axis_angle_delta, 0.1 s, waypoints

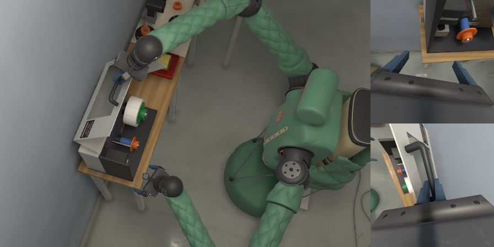R 844 169 534, 50 22 -84, 86 -6 50, 14. L 699 402 125, 62 -21 -76, -32 -95 0, 110. Base. Camera 538 778 1768, 3 -38 -93, -97 -22 6

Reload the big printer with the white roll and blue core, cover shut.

right position: -9.6 0.5 -2.9; rotation: -0.50 -0.76 0.42 1.4; gripper: 0.9
left position: -1.6 7.6 2.4; rotation: -0.02 0.17 -0.99 4.3
base: 0.0 0.0 0.0
